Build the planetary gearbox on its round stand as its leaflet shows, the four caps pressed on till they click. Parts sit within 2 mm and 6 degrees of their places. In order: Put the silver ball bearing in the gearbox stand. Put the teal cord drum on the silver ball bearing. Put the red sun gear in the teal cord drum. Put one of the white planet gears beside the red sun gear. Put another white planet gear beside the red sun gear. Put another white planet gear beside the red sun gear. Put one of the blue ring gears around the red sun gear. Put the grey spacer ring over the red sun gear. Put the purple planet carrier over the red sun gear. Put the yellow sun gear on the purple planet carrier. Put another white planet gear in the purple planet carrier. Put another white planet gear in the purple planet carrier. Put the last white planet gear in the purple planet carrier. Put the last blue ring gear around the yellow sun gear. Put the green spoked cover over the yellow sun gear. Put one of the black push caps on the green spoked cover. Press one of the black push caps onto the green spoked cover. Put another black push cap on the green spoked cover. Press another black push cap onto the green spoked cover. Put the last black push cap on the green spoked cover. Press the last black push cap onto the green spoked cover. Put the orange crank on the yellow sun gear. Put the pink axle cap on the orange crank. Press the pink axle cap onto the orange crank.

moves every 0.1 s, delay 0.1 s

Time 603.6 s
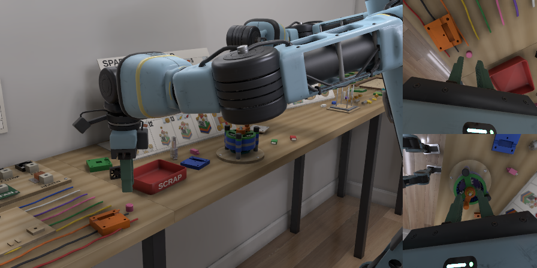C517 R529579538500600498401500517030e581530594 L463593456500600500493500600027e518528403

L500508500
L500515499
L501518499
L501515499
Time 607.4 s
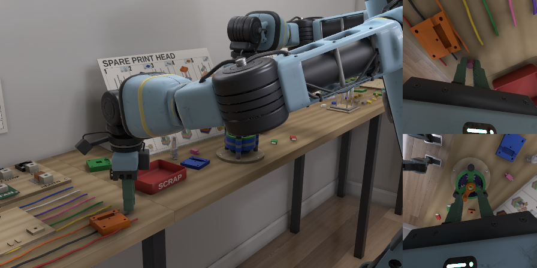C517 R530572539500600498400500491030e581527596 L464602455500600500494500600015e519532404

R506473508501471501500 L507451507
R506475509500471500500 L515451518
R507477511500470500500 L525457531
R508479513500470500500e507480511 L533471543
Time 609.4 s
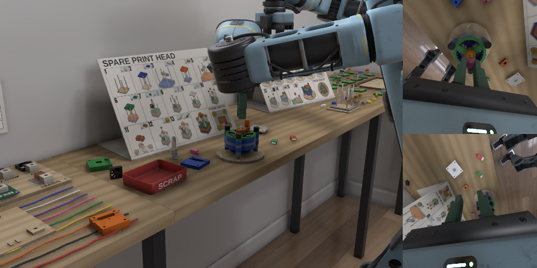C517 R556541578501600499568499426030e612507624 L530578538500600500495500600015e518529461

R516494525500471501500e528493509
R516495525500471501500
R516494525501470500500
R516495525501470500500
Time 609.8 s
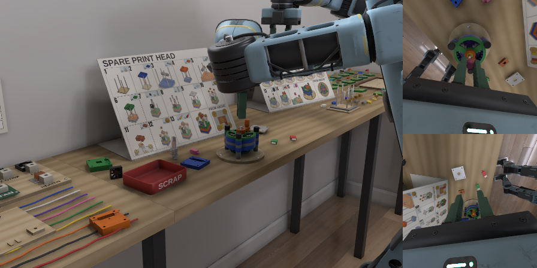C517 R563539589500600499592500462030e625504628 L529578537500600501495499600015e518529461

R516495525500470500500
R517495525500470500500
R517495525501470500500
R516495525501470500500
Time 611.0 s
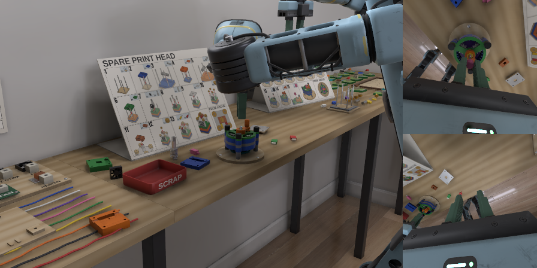C517 R578534612500600500586500552030e647506631 L529578537500600501495499600015e518529461

L500502500
L500510500
L500518500499500500500
L500514500
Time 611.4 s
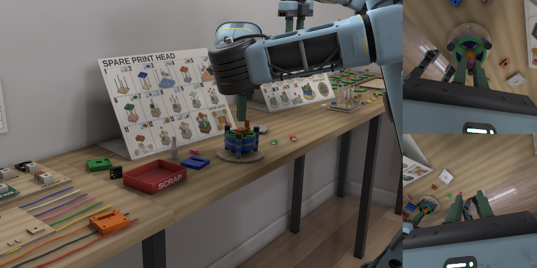C517 R578534612500600500586500552030e648506631 L529581537500600500495500600015e518530461

hold
hold
L500500499
hold
L500503500
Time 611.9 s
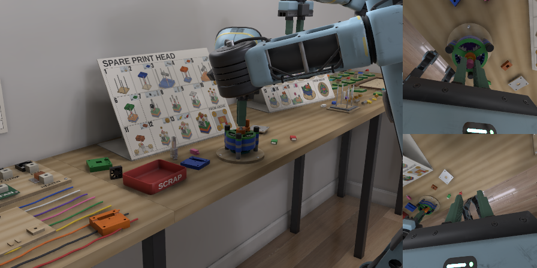C517 R578534612500600500586500552030e648506631 L530583537500600500495500600015e519531461

L500505500
L500506500
L500506500
hold
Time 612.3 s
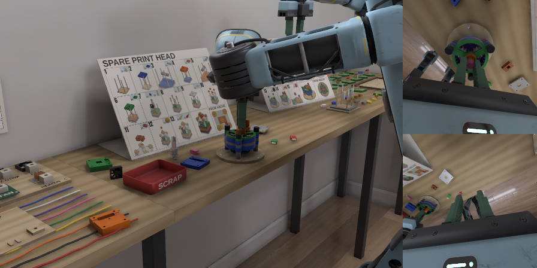C517 R578534612500600500586500552030e648506631 L529585537500600500495500600015e519532461

L500502500
hold
hold
L500500500
L500500500500500500510
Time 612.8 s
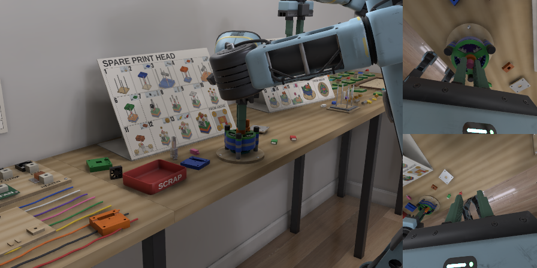C517 R578534612500600500586500552030e648506631 L530586537500600500495500600015e519533461

L500500500500500500508
hold
hold
L500499500
L500492500
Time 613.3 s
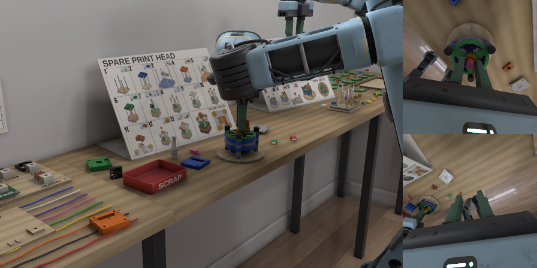C517 R578534612500600500586500552030e648506631 L530586537500600500495500600023e519533461

L500486500
L500489500
hold
hold
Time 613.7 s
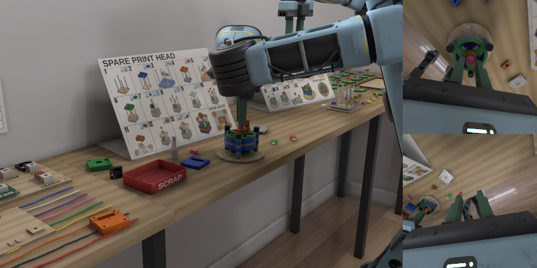C517 R578534612500600500586500552030e648506631 L530582537500600500495500600023e518531461

hold
L500500500500500500477
hold
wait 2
L500502500
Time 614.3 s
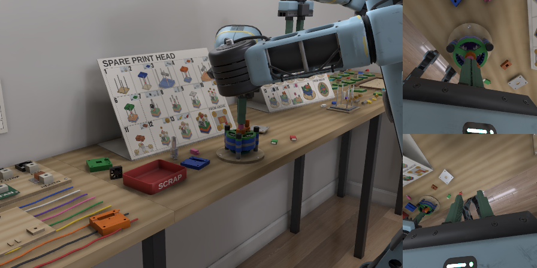C517 R578534612500600500586500552030e648506631 L530582537500600500495500600000e518531461

L500504500
L500506500
L500508500
L500510500
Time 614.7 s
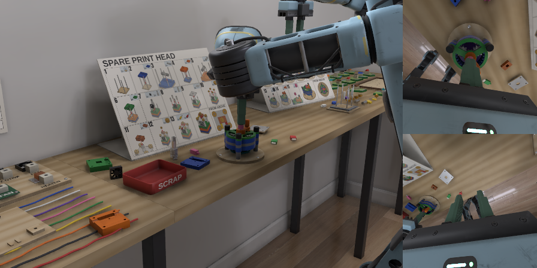C517 R578534612500600500586500552030e648506631 L530582537500600500495500600000e519531461

L500513500
L500515500
L500518500
L500520500
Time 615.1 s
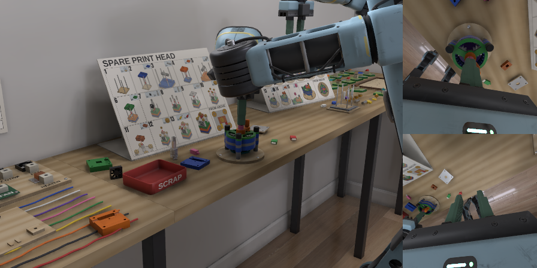C517 R579534611500600500586500552030e648506631 L530583537500600500495500600000e519531461

L500521500
hold
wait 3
L500512499
L500504499
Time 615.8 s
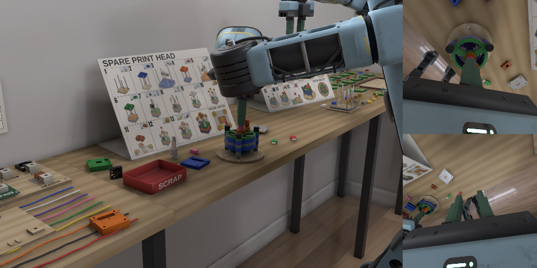C517 R579534611500600500586500552030e648506631 L530583537500600500495500600000e519531461

L500497499
L500490499
L500484500
L501485501
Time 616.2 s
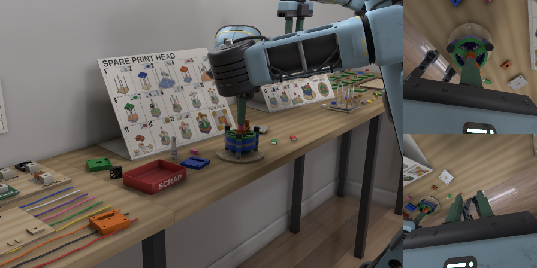C517 R578534612500600500586500552030e647506631 L529581537500600500495500600000e518530461

R500501500 L501492501
hold
hold
L492494487500500500513
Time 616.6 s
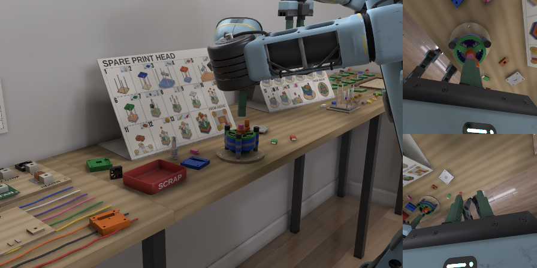C517 R578534612500600500586500552030e648506631 L530577537500600500495500600000e518528462

L484487473500500500535
L476480460
L472477452500500499540
L470476449
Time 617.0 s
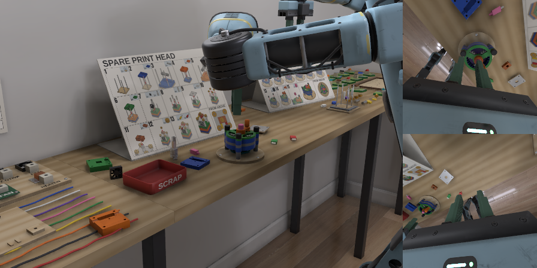C517 R578534612500600500586500552030e648506631 L523572527500600500495500600032e514525451

L471476451500500500524
L475480459e496485459
Re501497500 L481485468
L490492483
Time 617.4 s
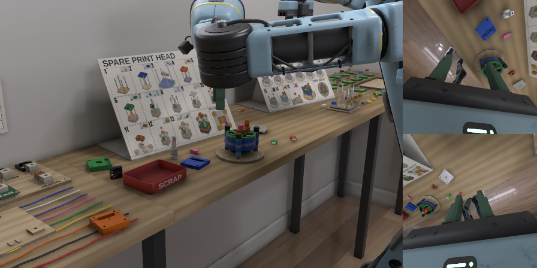C517 R578534611500600500586500552030e647506631 L511561507500600501496499600070e511519431

L497497495
hold
hold
hold
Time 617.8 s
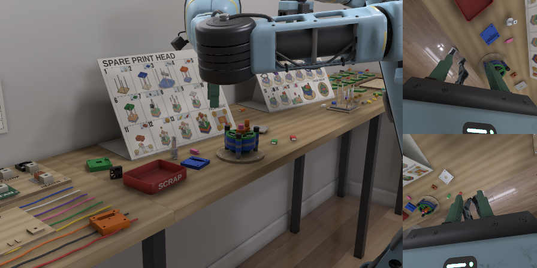C517 R578534612500600500586500552030e648505631 L509559502500600500496500600070e511518426

L500500500
hold
hold
hold
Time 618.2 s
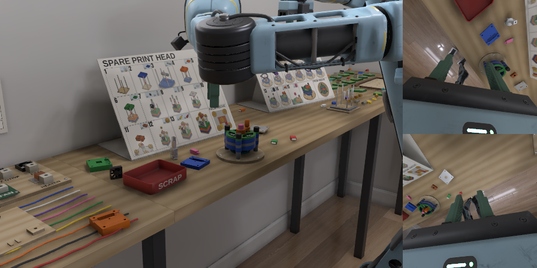C517 R578534611500600500586500552030e648505631 L509559502500600500495500600070e511518426

hold
hold
hold
hold
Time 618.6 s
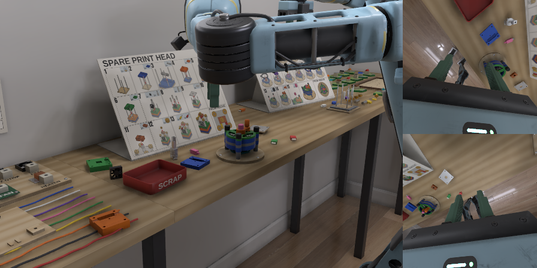C517 R578534611500600500586500552030e648505631 L509559502500600500495500600070e511518427

done
